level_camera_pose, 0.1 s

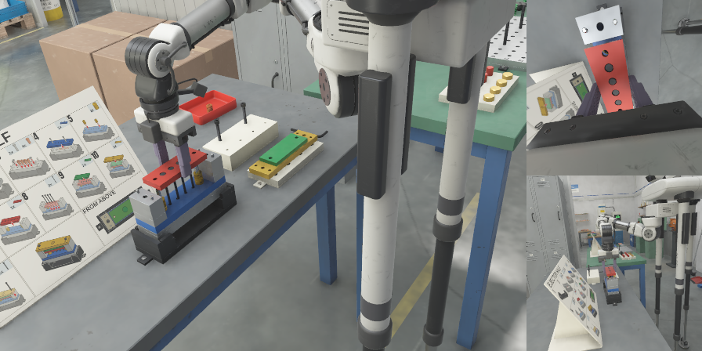R -228 545 867, 0 100 0, 79 0 -61, 50. Base. Camera 698, -6 56 83, 99 10 0
R443636467500600500579500439050 B500500500

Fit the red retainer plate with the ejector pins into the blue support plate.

R443637467500600500579500439040
